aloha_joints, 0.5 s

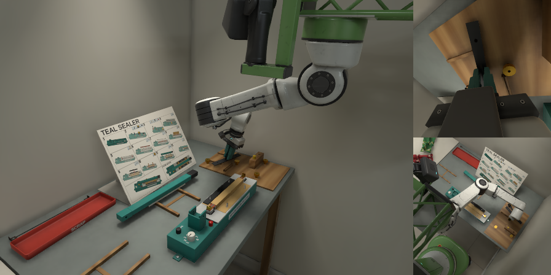R joints -5 67 99 82 -53 -77 18, 751 -323 38, 25 0 -97, -95 21 -25, 12. Torso joints 481. Base. Camera 208 762 617, 49 -79 -37, -84 -54 3
[-0.089, 1.168, 1.730, 1.426, -0.928, -1.335, 0.322, 0.12, 0.481, 0.000, 0.000, 0.000]

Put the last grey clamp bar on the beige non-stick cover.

[-0.094, 1.174, 1.720, 1.433, -0.938, -1.345, 0.328, 0.00, 0.481, 0.000, 0.000, 0.000]
